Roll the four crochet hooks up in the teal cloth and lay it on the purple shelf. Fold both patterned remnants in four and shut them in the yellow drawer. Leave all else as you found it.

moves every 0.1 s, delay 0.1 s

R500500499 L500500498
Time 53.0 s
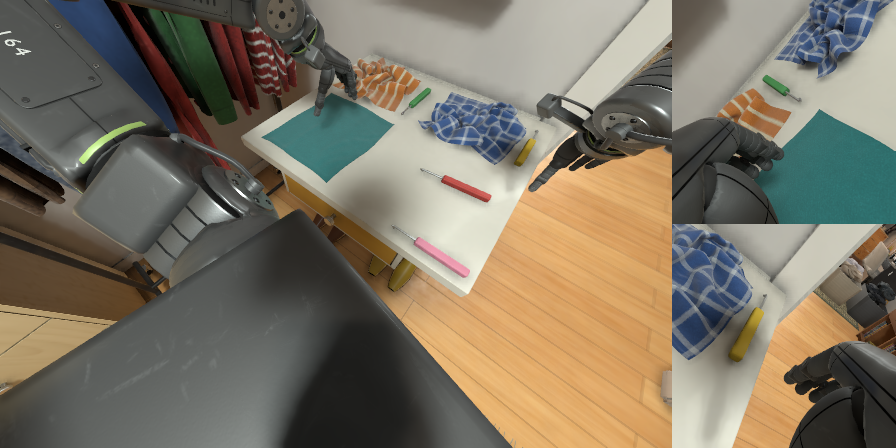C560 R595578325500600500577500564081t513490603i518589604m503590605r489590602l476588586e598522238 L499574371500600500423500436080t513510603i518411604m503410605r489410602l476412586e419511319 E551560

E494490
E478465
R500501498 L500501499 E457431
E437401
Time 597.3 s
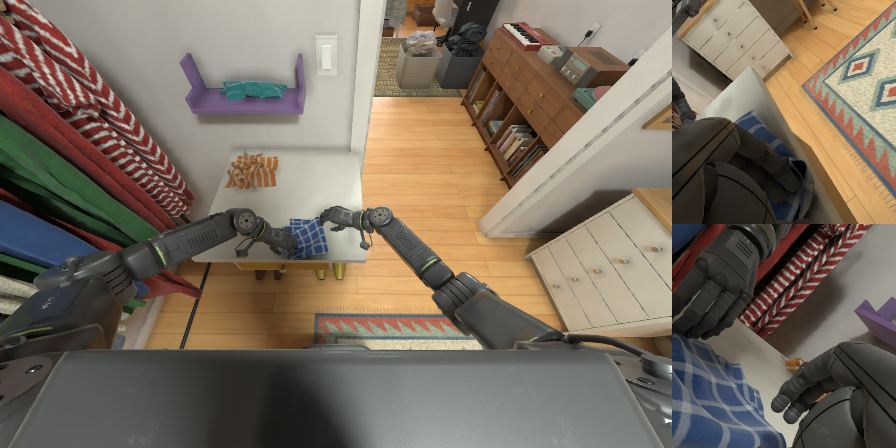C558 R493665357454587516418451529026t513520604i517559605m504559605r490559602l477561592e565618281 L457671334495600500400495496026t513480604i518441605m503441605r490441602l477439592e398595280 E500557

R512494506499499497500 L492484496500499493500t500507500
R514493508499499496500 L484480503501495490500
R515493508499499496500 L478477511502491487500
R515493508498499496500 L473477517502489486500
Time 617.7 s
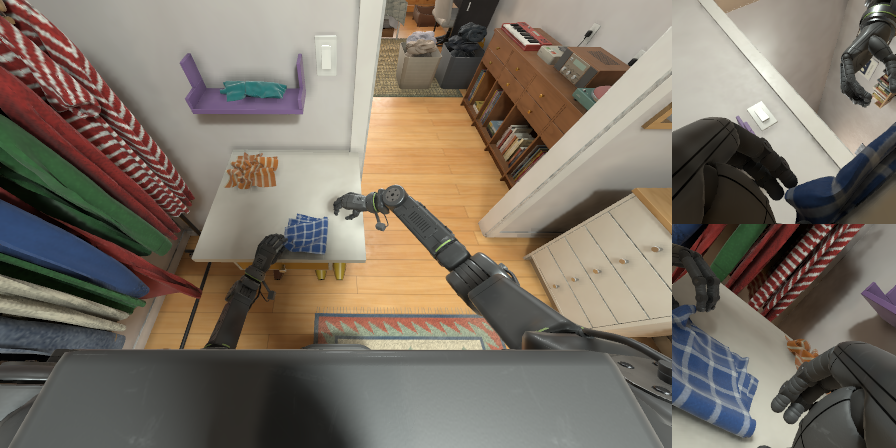C558 R505659364464593511412463528026t513520604i517559605m504559605r490559602l477561592e570611289 L455673343541548578478588458025t513479604i518442605m503442605r489441603l477439592e438629242 E500557

Lt500501501i500499500l500499500
Li500499500m500501500
hold
hold
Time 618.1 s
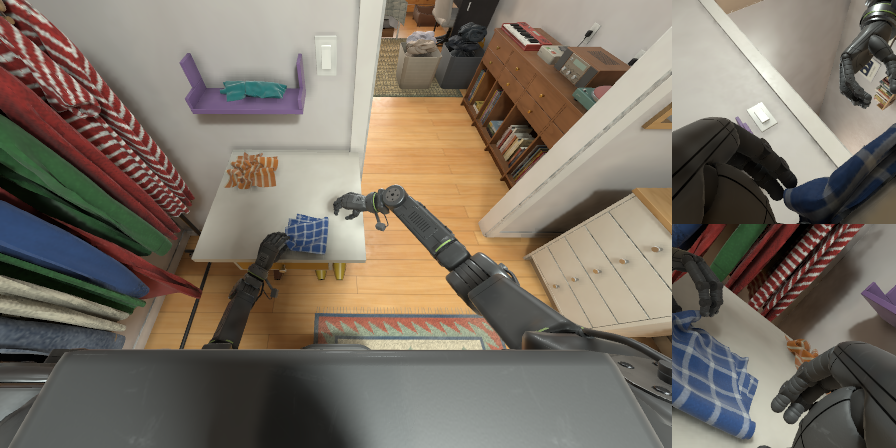C558 R505659364464593511412463528026t513520604i517559605m504559605r490559602l477561592e570611289 L456673344541547578479588459026t513480605i518441605m503442605r489441603l477439592e439629244 E500557

hold
hold
hold
L499501499
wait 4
L502501499498498501500t500502500i500498500m500497500r500498499l500498500
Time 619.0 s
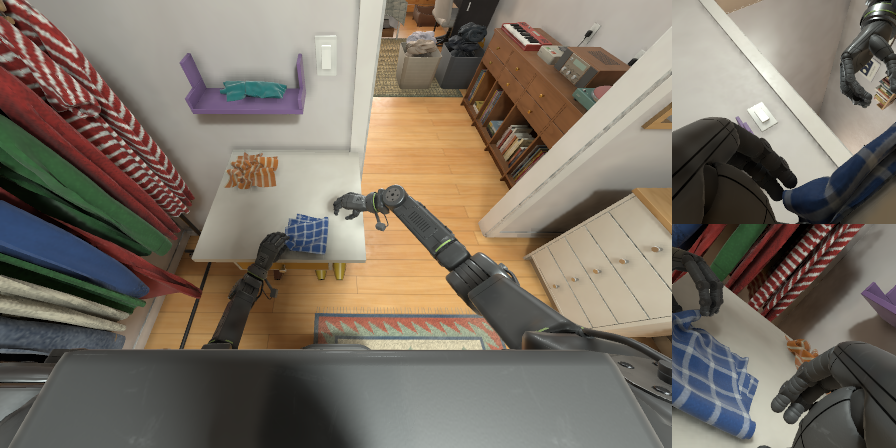C558 R505659364464593511412463528026t513520604i517559605m504559605r490559602l477561592e570611289 L456673344541547578479588459026t513480605i518441605m503442605r489441603l477439592e439629244 E500557

L503500499496496502500
L504498498494493503500m500498500r500499500
L505497498492492504500t500503500e503501477
L505498500490493505500t500502500e498500480
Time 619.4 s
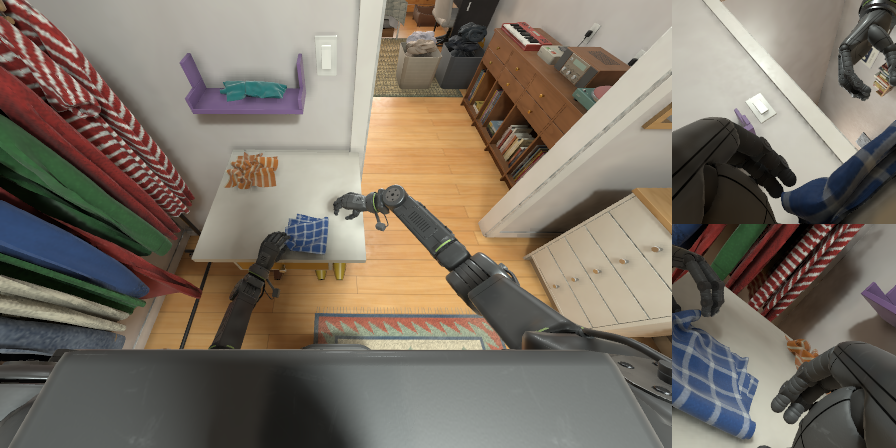C558 R505659364464593511412463528026t513520604i517559605m504559605r490559602l477561592e570611289 L457673344534553577479585451030t513482605i518439605m503439605r489439602l477438592e441629239 E500557

L506499503489496505500
L506500504490498504500
L505500503492499503500
hold
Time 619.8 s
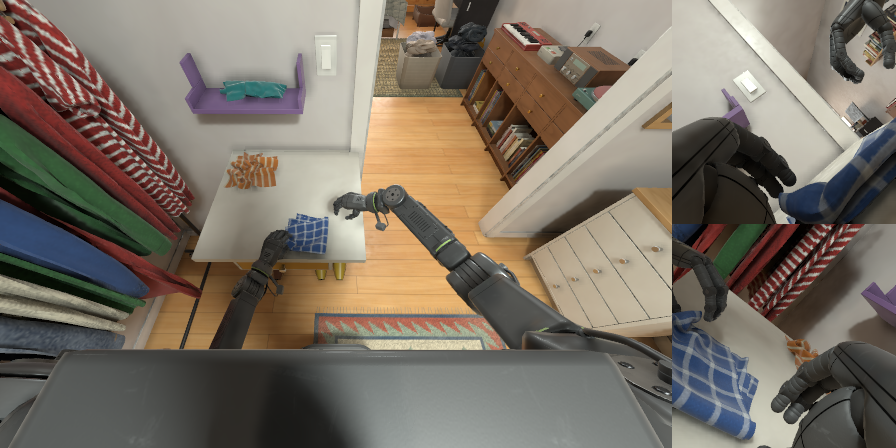C558 R505659364464593511412463528026t513520604i517559605m504559605r490559602l477561592e570611289 L458672345528564571477577440031t513483605i518439605m503439605r489439602l477438592e438629236 E500557

L502500500498500501500
L501501500t500499500
hold
hold
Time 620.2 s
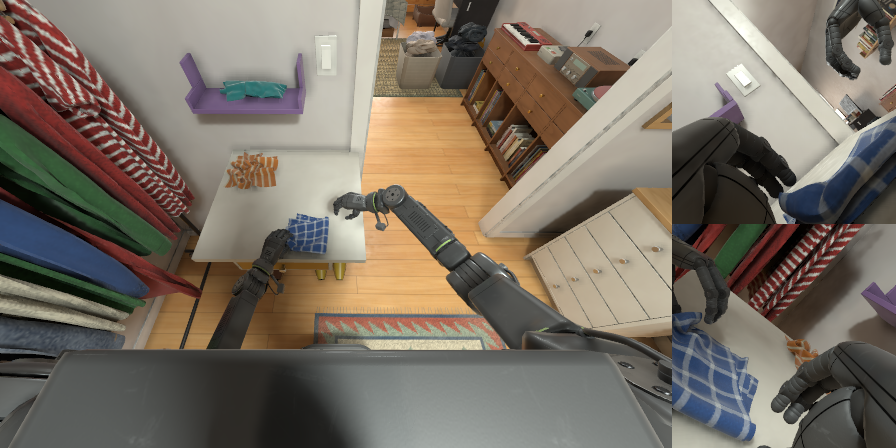C558 R505659364464593511412463528026t513520604i517559605m504559605r490559602l477561592e570611289 L459672345528566570476575439030t513482605i518439605m503439605r489439602l477438592e437629236 E500557

hold
L500501499
Lt500494500i500505500m500505500r500505500l500505500
hold
L500502498t500494500i500505500m500505500r500506500l500505500
L500503498t500495500i500505500m500505500r500506500l500505500
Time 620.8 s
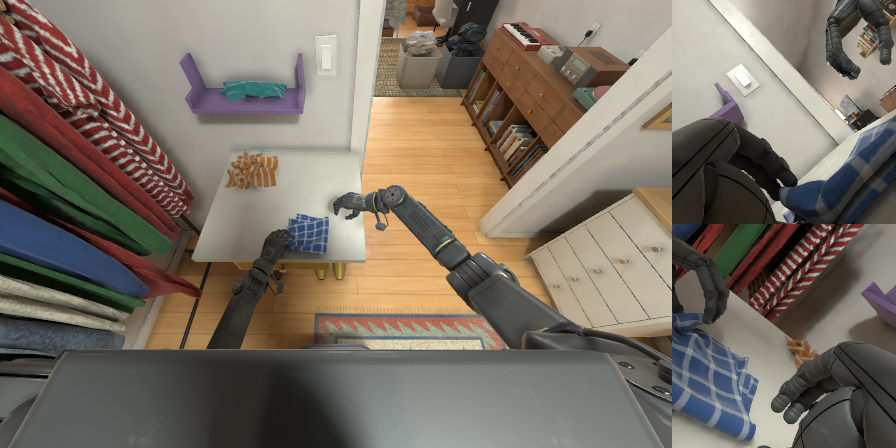C558 R505659364464593511412463528026t513520604i517559605m504559605r490559602l477561592e570611289 L459672345528566570476575439022t513478605i518443605m503443605r489443602l477441592e437629236 E500557

L499504497501500500500t500495500i500505500m500505500r500506500l500505500
L499504497t500495500i500505500m500505500r500506500l500505500
L499504497t500495500i500505500m500505500r500506500l500505500
L499504497t500495500i500505500m500505500r500506500l500505500
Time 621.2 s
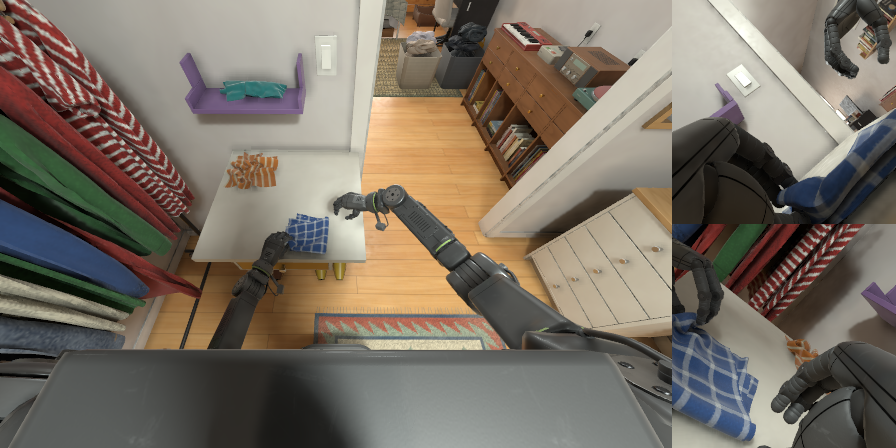C558 R505659364464593511412463528026t513520604i517559605m504559605r490559602l477561592e570611289 L458673345528565571476576439011t513472605i518448605m503449605r489450602l477447592e438629235 E500557

Lt500495500i500506500m500505500r500506500l500506500
L500503498501500500500t500494500i500506500m500505500r500506500l500506500
L500503498t500494500i500506500m500505500r500506499l501506500
L500503498t500493499i500507498m500506499r500505499l501506500
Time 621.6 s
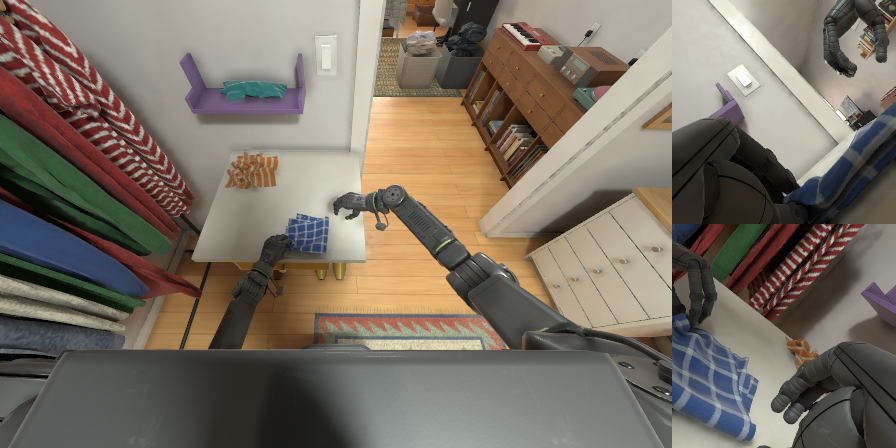C558 R505659364464593511412463528026t513520604i517559605m504559605r490559602l477561592e570611289 L458674344528565571476576440000t513467605i518454606m503454606r489457603l476454592e438629235 E500557

L500503498t500493499i500508498m500506500
Lt501492498i499505498m500502499
Lt501485496i499508497m501504498
Lt502480494i498510496m501505497
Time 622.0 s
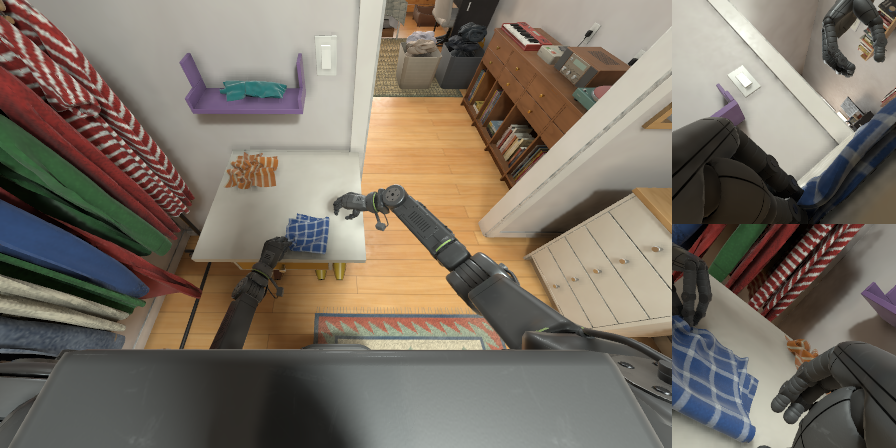C558 R505659364464593511412463528026t513520604i517559605m504559605r490559602l477561592e570611289 L458675344528564571476576440000t512467606i518457606m503458607r489462602l477460592e439629235 E500557

Li499512495m501506497
hold
hold
Li497510496
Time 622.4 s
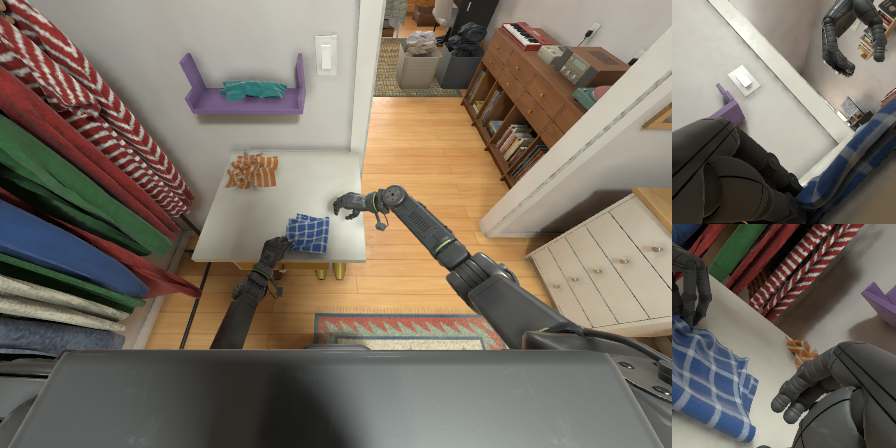C558 R505659364464593511412463528026t513520604i517559605m504559605r490559602l477561592e570611289 L458675344528564571476576440000t512465606i520457606m504457606r489462602l477460592e439629235 E500557

hold
hold
Lt503481494m500507497
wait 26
L501499499
L501496498
L502493498
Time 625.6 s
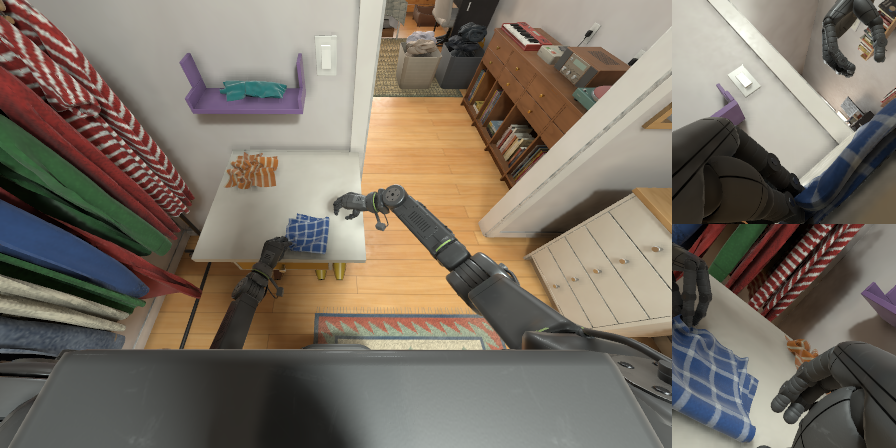C558 R505659364464593511412463528026t513520604i517559605m504559605r490559602l477561592e570611289 L458674343528564571476576440000t511464605i520457606m503457607r489462602l477460592e439629235 E500557

L502491498
L503489497
L504489497
L505487497499500500500
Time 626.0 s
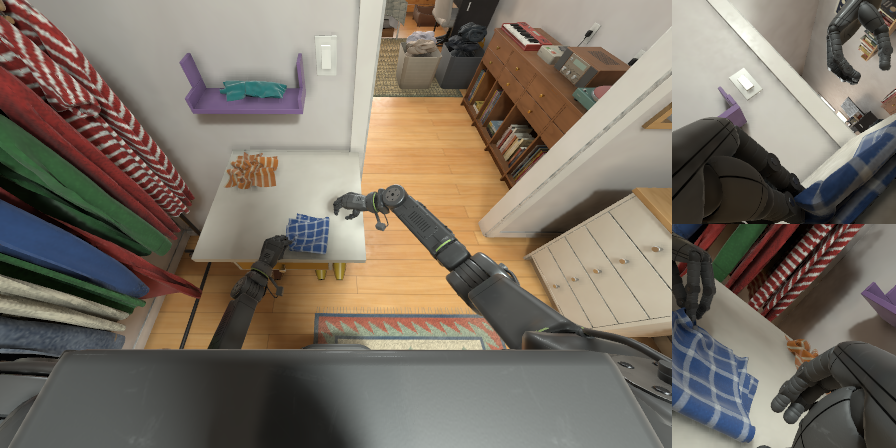C558 R505659364464593511412463528026t513520604i517559605m504559605r490559602l477561592e570611289 L459671343528565571476576440000t511464605i520457606m503457607r489462602l477460592e438629233 E500557

L506485497497500501500
L508483497496500501500
L508483497496500502500
L507485497
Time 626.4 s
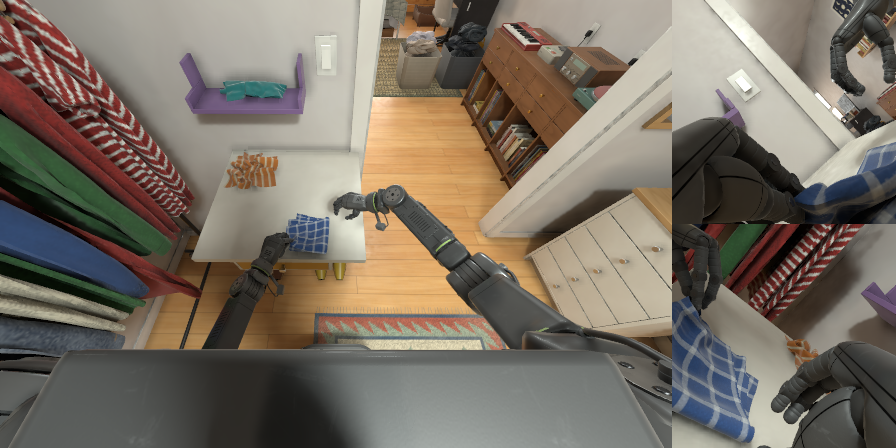C558 R505659364464593511412463528026t513520604i517559605m504559605r490559602l477561592e570611289 L461666342527567569475574437000t511464605i520457606m503457607r489462602l477460592e434628230 E500557

L505489497498500501500
hold
L502498499
hold
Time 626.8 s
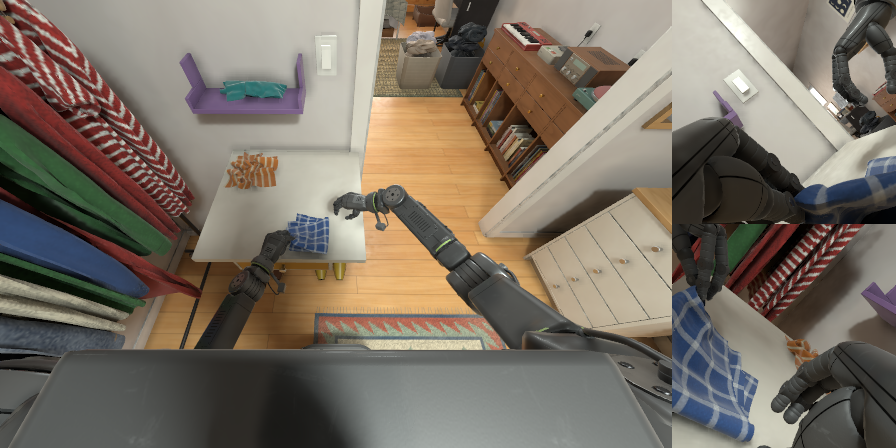C558 R505659364464593511412463528026t513520604i517559605m504559605r490559602l477561592e571611289 L462662342526570567475572435000t511464605i520457606m503457607r489462602l477460592e429627229 E500557

hold
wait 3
L504496500
L507490501501500500500
L512483502502500499500
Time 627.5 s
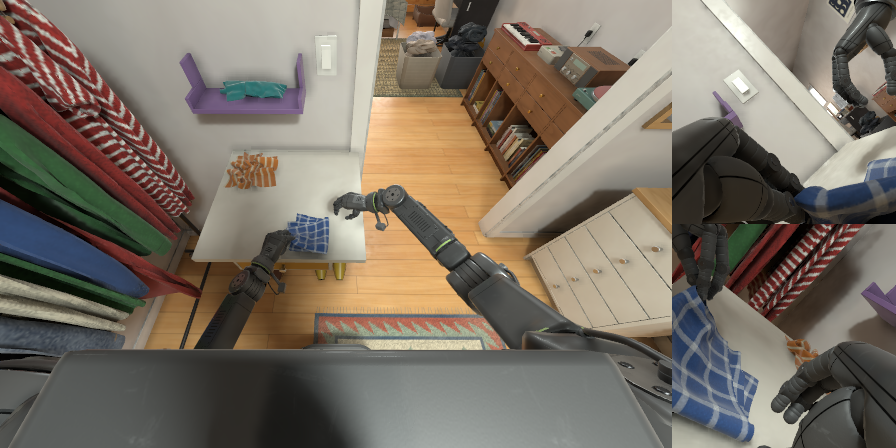C558 R505659364464593511412463528026t513520604i517559605m504559605r490559602l477561592e571611289 L463662342526569567475572435000t511464605i520457606m503457607r489462602l477460592e429627229 E500557

L515478503
L518475504503500499500
L519474505503500499500
L519473505503501499500
